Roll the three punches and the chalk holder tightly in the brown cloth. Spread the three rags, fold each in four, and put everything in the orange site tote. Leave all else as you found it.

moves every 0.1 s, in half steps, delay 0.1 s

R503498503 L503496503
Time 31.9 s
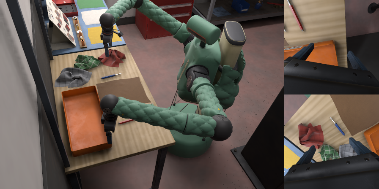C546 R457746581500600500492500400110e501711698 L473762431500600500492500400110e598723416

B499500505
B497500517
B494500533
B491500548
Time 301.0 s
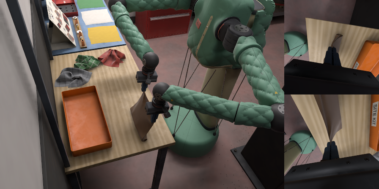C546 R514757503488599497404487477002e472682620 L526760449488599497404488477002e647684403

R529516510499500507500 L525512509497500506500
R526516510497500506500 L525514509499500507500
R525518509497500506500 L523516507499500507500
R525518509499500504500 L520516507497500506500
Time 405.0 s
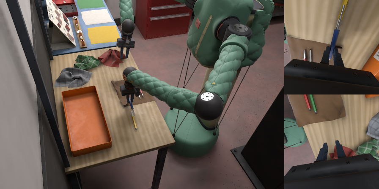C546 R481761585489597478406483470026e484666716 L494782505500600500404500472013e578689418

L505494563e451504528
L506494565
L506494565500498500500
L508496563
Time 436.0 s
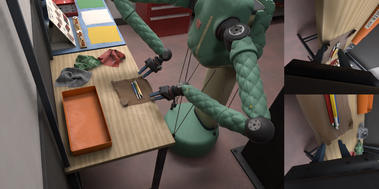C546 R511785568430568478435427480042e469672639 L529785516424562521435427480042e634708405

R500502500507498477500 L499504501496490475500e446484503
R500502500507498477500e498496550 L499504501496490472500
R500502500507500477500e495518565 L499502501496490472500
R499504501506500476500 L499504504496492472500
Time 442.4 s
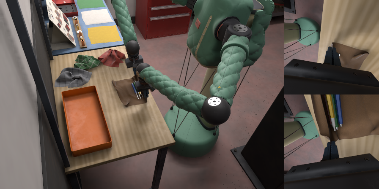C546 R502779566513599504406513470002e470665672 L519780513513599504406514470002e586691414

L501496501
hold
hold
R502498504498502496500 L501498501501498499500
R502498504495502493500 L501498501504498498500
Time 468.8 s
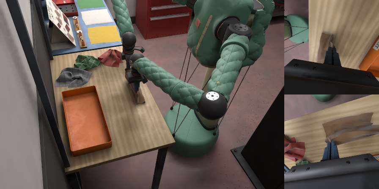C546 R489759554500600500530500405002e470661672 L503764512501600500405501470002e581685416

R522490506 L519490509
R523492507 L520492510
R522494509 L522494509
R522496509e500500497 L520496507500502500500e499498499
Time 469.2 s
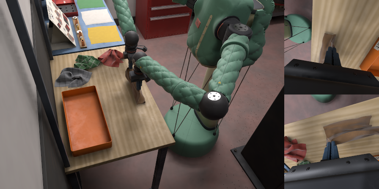C546 R493758555500600500530500405002e470660672 L507763513500600500405500469002e583685415

R525500509e500504494 L520498510
R525500509e498506496 L519500509500504500500
R523502510e497510500 L522502509
R523502510e497510500 L522502509500504500500
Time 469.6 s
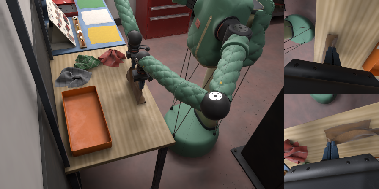C546 R498758557500600500530500405002e471659672 L511763514500600500404500471002e584684415

R525506511e498508496 L522504509
R525504509 L519504509500502500500
R525506509 L519504509500502500500
R523506510 L519504509500504500500
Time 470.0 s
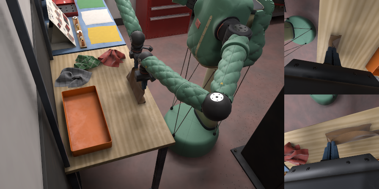C546 R502759558500600500530500405002e471659671 L515764516500600500404500473002e585685414

R520508510 L517504508500504500500
R520506510 L517504508
R522508509 L517506508500502500500
R520508507 L517506508500504500500
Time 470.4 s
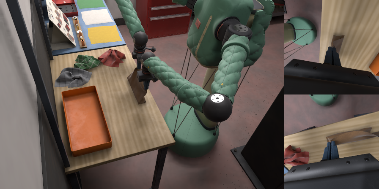C546 R507761560500600500530500405002e470661671 L518766517500600500403500475002e586686414

R520510507 L516506506
R519508509 L516506506500502500500
R519510509 L516508506500504500500
R519512509 L517510508
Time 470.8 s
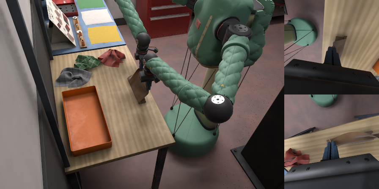C546 R511764561500600500530500405002e470662670 L521768518500600500403500477002e587687413

R520514507 L517512508499504501500
R519516506 L515512508
R517516508 L513512506499502499500e493504502
R517516508 L513512506499502499500e494504500
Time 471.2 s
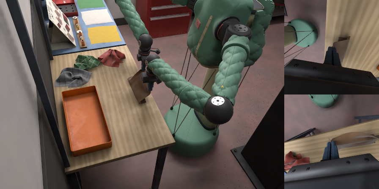C546 R514767562500600500530500405002e470665669 L524771519499600500402499480002e588689413

R516516506e497514495 L513512506500504500500e497504503
R516518506e497512492 L513512506e499510501
R513516506 L512512505500504500500
R512516505 L510514504
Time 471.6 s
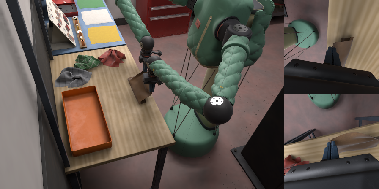C546 R517771563500600500530500405002e469667668 L527774519500600500402500482002e588690413

R510518507 L509514505500504500500
R510520507 L509514505500504500500
R510520507 L509514505500504500500
R510520504 L509514505500504500500
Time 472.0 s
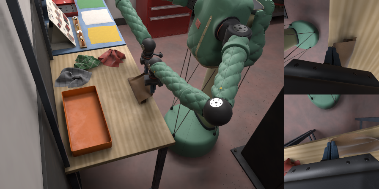C546 R519775564500600500530500405002e469670667 L529777520500600500401500485002e588692413

R510520504 L507514504500504500500
R509520505 L504514504500504500500
R506522505 L504516504500504500500
R504522504 L504516504499504501500
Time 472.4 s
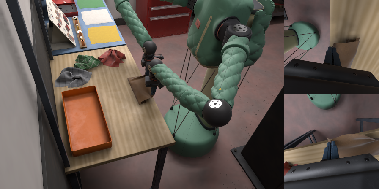C546 R521780564500600500530500405002e468673666 L530781520500600500401500487002e588694414

R503520503 L503516503499504501500
R501518501 L501516501500504500500
R497518500e498514496 L497518500
R494518500e498510496 L493516499500504500500
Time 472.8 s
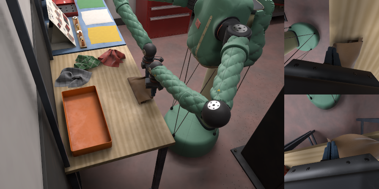C546 R521785564500600500530500405002e468677665 L530785520500600500400500490002e587696414

R492516500 L490514499
R490514499 L490514499
R491510498 L492510500500502500500
R496506499 L494506500
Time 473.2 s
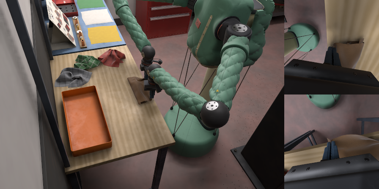C546 R519789564500600500530500405002e468679664 L528789520500600500400500492002e586697415

hold
hold
hold
R500496503
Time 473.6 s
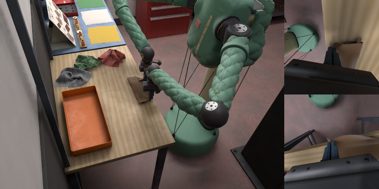C546 R519790563500600500530500405002e468679664 L527790520500600501400500493002e586698415

R500498503500500500526 L503496503497500500522
hold
L500498503
hold
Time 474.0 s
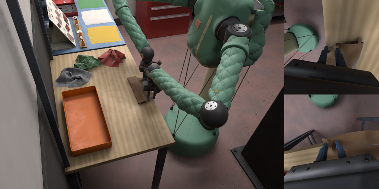C546 R519790563500600500530500405028e468679664 L527790520500600500400500493024e586698415

hold
hold
hold
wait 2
R501494501 L501494501
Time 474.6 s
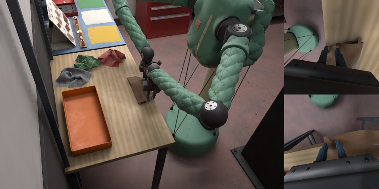C546 R519790563500600500530500405028e468679664 L527790520500600500400500493024e585698415

R503490503 L503492503
R502480504 L503484503
R502474504 L502476504500498500500
R499468504 L500472503500496500500
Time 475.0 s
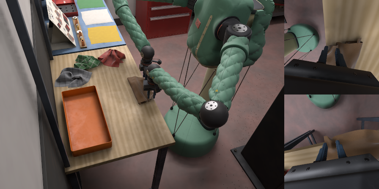C546 R519787564500600500530500405028e468678664 L527788520500600500400500493024e586697415

R500470506499500499500 L500474503
R500478503 L501480501500498500500
R500488503 L503488503
L501494501
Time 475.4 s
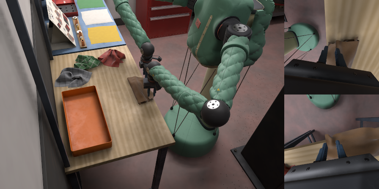C546 R518782564501600500530499405028e468675667 L527783520500600500400500491024e586695414

Le492494503
hold
hold
L502496504
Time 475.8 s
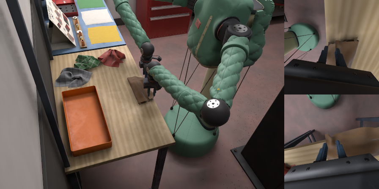C546 R518782564501600500530500405028e468675667 L527783520500600500400500491024e586694414

hold
hold
L502496504
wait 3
R499494507500502500500
R495492512499504501500e501494514
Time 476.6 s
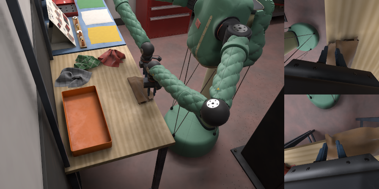C546 R518782564501600500530500405028e468675667 L527783520500600500400500491024e586694414

R487484523497508500500e503490538 L499496501501498501500
R479478535496514499500e508490560 L497494500501496501500
R471474547494518497500e514494577 L496492499504494501500
R469472550494520497500e517494583 L494490497504492501500
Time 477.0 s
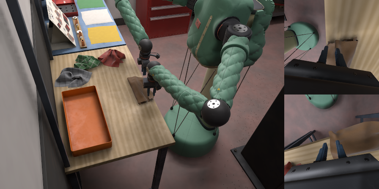C546 R515779569501600497523497403028e469673674 L527782520500600501401500489024e586694414

R467470551494520497500e520492588 L493488493507490501500
R467470548494520497500e523492582 L491486492509490502500
R467474543494522497500e524496572 L488486492509490502500
R467476540497524497500 L488486492509488502500
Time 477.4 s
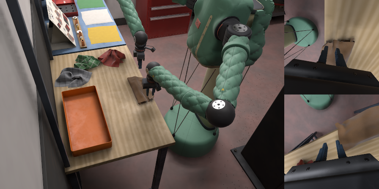C546 R508773579502600493509493401028e474670693 L525780518498600506402499482024e591693412

R464478537498530496500 L487486491510488501500
R463480532497532495500 L488486492509488502500
R463484529497534495500 L490488493509490502500
R465486527496534496500 L493490496507492501500
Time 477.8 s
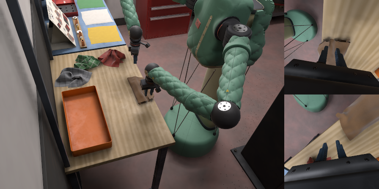C546 R500769586504599490487491401028e479670706 L522778516496599512404499474024e596693411

R467486524497534497500e516500533 L494492497504494501500
R473486521498528496500 L497492500501496501500
R480488514500520497500 L499494499501498501500
R488494511499512499500
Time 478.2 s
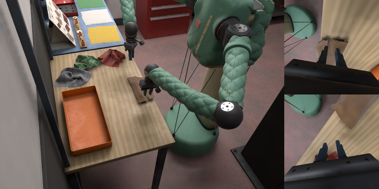C546 R493767591504599487465490407028e483669715 L520777515495599515405500470024e598693410

hold
hold
hold
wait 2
R503498500 L503498500
